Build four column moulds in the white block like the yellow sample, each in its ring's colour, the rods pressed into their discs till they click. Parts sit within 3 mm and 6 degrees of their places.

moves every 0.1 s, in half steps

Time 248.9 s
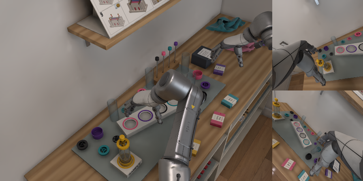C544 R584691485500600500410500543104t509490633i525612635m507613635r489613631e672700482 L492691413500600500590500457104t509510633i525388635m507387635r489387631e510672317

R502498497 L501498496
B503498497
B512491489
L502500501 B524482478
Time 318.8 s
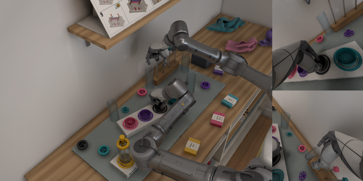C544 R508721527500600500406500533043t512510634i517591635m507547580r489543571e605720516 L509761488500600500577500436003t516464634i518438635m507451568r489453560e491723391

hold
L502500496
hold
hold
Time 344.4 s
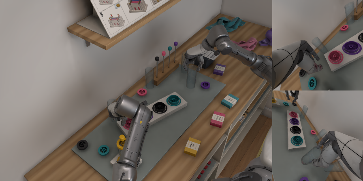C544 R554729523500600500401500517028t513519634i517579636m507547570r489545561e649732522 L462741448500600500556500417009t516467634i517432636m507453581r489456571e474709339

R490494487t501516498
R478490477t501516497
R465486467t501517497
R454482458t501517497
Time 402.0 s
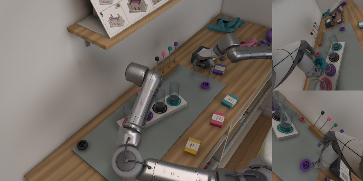C544 R571741533500600500413500549045t512509634i516593636m507547580r489543571e680712520 L496719473500600499483499401032t513484634i516421635m507451568r489453560e477695366

L583492564t499483498
L583494564t499483498
L583498564t499483497
L581502561t499484497
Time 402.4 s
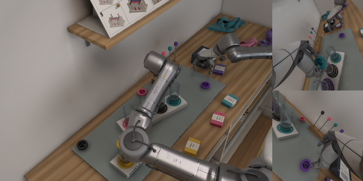C544 R571741533500600500413500549045t512509634i516593636m507547580r489543571e680712520 L514718488500600499483499401032t513484634i516421635m507451568r489453560e484694383

L575508558t499484497
L564514549t499484498i503516497e534502556
L549524536t499484498e527508543
L532526522t499484498i502516497e518514527
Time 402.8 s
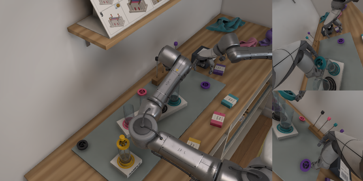C544 R571741533500600500413500549045t512509634i516593636m507547580r489543571e680713520 L528722500500600499483499401032t513484634i517421635m507451568r489453560e491694395

L515526507t499484498
L506520500t499484498
L500510497t499483498
Lt499483498
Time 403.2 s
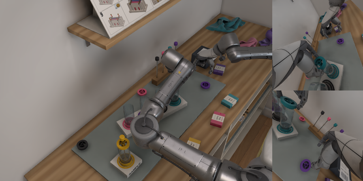C544 R571741533500600500413500549045t512509634i516593636m507547580r489543571e680713520 L530726501500600500483500401032t513484634i516421635m507451568r489453560e492696397

Lt499483498
Lt499483497
Lt499483497
Lt500484497
Lt499484498
Lt499484498
L500498494t500484498
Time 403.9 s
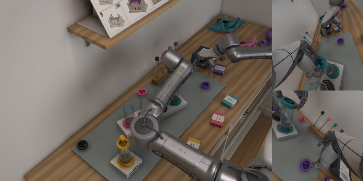C544 R571741533500600500413500549045t512509634i516593636m507547580r489543571e680713520 L530727501500600500483500401032t513484634i516421635m507451568r489453560e492697396

Lt500483498
Lt500483498
Lt500484498
Lt500484498
Lt500484497
L500502497t500484497
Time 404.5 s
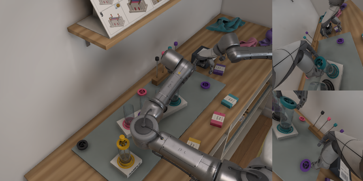C544 R571741533500600500413500549045t512509634i516593636m507547580r489543571e680713520 L530727501500600500483500401032t513484634i516421635m507451568r489453560e491697396

L501508499t500484498
L501512499t500484498
L500512497t500484498
L499512496t500483498
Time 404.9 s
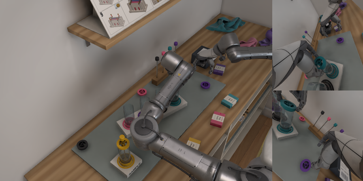C544 R571741533500600500413500549045t512509634i516593636m507547580r489543571e680713520 L530730501500600500483500401032t513484634i516421635m507451568r489453560e491698396

L499510496t500483498
L502504496t500484498
Lt500484498
Lt500484498
L500498497t500484498
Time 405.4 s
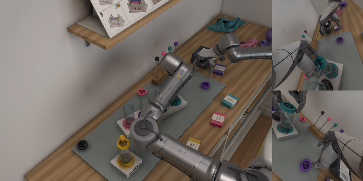C544 R571741533500600500413500549045t512509634i516593636m507547580r489543571e680713520 L530731501500600500483500401032t513484634i516421635m507451568r489453560e491699396

Lt499488498i501512498
Lt500496500i501504500
L500500497t500501500i500499500
hold
Lt500501500i500499500
hold
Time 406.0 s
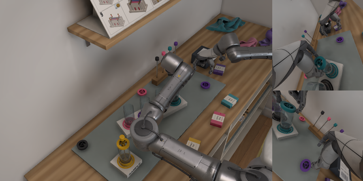C544 R571741533500600500413500549045t512509634i516593636m507547580r489543571e680713520 L530731501500600500483500401035t513486634i517418635m507451568r489453560e491699396

L500496497t500503500i500497500
L500480497t499506500i500492500m500501504r500502503
L496464498t499507500i500490500m500501506r500503507
L471470511500494500500t500503500m500500506r500503507
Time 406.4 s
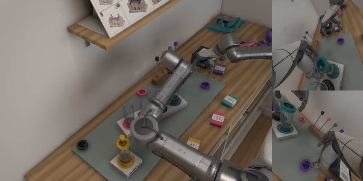C544 R571741533500600500413500549045t512509634i516593636m507547580r489543571e680713520 L528726502500600500484500401045t512492634i517410636m507452572r489456565e492697396

L446492524500488500500m500500507r500501506
L429520535500484500500t500498500m500500506r500500505
L420542538500484500500t500499500m500501505r500500503
L419556539501484501500r500500502
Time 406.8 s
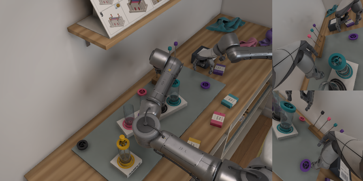C544 R571741533500600500413500549045t512509634i516593636m507547580r489543571e680713520 L513732510501600499495499400044t512491634i517408636m507453579r489456571e493699399

L420560538501482501500
L423562538503482500500e522528526
L426564535503482503500e526528530
L431566532503484503500e530528532
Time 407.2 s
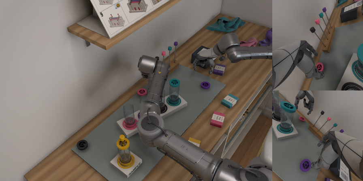C544 R571741533500600500413500549045t512509634i516593636m507547580r489543571e680712520 L496746518500600499508499400044t512491634i517408636m507453580r489456571e498704404

L441564528501484501500
L453556520501486501500
L470550512503490503500
L484540504503494503500
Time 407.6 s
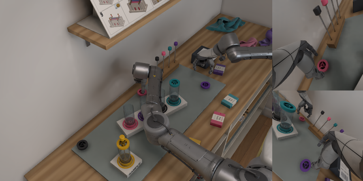C544 R571741533500600500413500549045t512509634i516593636m507547580r489543571e680713520 L487758523500600500516500401044t512491634i517408636m507453580r489456571e503710410

L494530500501496501500
L499516499
L500506497
L502500496
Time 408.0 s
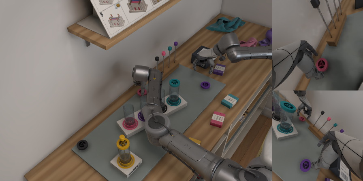C544 R571741533500600500413500549045t512509634i516593636m507547580r489543571e680713520 L487762523500600500517500402044t512491634i517408636m507453580r489456571e504712410

hold
hold
L502508496i500501500
L502516496t501496500i500505500
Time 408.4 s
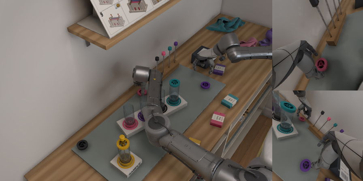C544 R571741533500600500413500549045t512509634i516593636m507547580r489543571e680713520 L487763523500600500517500402044t512491634i517408636m507453580r489456571e504713410

L502520496
L502518496i500505500
L503512497t501497500i500505500
L503504497i500505500
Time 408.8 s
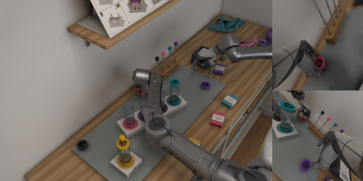C544 R571741533500600500413500549045t512509634i516593636m507547580r489543571e680713520 L487767523500600500517500402036t513486634i517415636m507453580r489456571e505715411

Lt501497500i500505500
Li499505500
Lt500497500i499505500
L502496496t500499500i500503499
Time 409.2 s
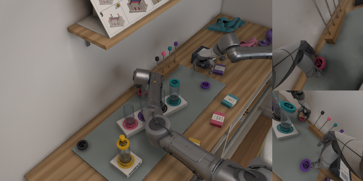C544 R571741533500600500413500549045t512509634i516593636m507547580r489543571e680713520 L487767523500600500517500402032t513485634i516419636m507453580r489456571e505715411

L502486496t500493499i501508498m500500498r500500498
L502474496t500486498i502514497m500500496r500500497
L502464496t501484498i502514497r500500497
L502460496t501483498i502516497m500500497r500500497
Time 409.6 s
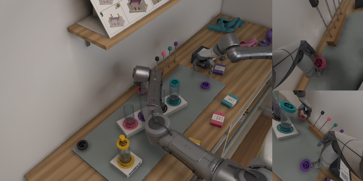C544 R571741533500600500413500549045t512509634i516593636m507547580r489543571e680713520 L487761524500600500517500402031t513484634i517421635m507453576r489456568e505713410

L500468494t501483498m500500497r500500497
L500478494t501484498m500500497r500500497
L502488496t501484498m500500497r500499497
L502494496t501484498m500500497r500499497
